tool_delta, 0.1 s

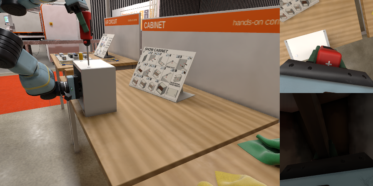R -238 268 882, 89 1 46, -1 100 0, 16. L -215 -2 787, 33 94 -1, -2 0 -100, 42. Base. Camera 1139, 0 33 94, 100 -1 0

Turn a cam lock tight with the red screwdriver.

R500499499500500501484 L504500486500501500490 B500500500
